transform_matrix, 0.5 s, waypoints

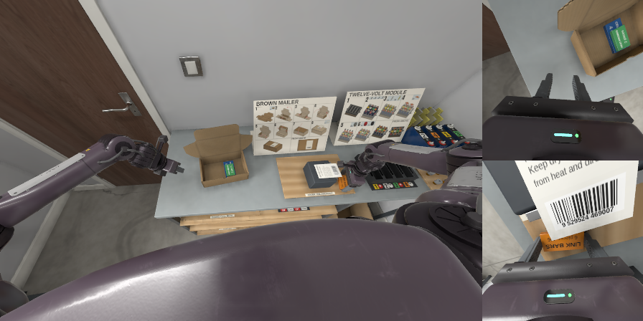R 347 -599 22, 1 0 -100, 93 -36 0, 81. L 521 192 152, 26 -20 -94, -53 -85 4, 40. Base. Head -12 58. Camera 123 -16 780, 52 -11 -85, -21 -98 0
right matrix: 0.362 0.932 0.007 0.347 0.932 -0.362 0.004 -0.599 0.006 0.004 -1.000 0.022; gripper: 0.081
left matrix: 0.810 -0.527 0.257 0.521 -0.487 -0.849 -0.205 0.192 0.326 0.040 -0.944 0.152; gripper: 0.040
base: 0.000 0.000 0.000
head: -0.211 1.012

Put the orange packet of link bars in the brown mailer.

right matrix: 0.434 0.901 0.007 0.360 0.901 -0.434 0.003 -0.572 0.006 0.005 -1.000 0.110; gripper: 0.078
left matrix: 0.810 -0.527 0.257 0.521 -0.487 -0.849 -0.206 0.192 0.327 0.042 -0.944 0.152
